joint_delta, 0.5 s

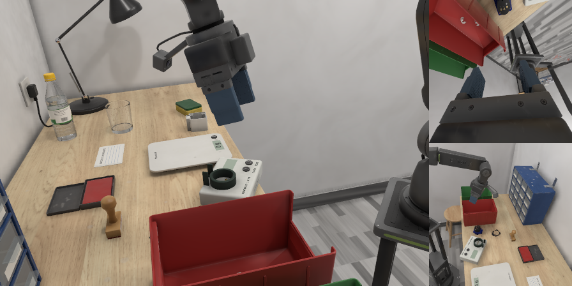R joints -41 12 87 7 96 25, 293 221 275, -28 -7 -96, 27 -96 0, 68. Camera 45 637 455, 52 -73 -45, -84 -54 -7

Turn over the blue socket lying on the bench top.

R551751430520610364500
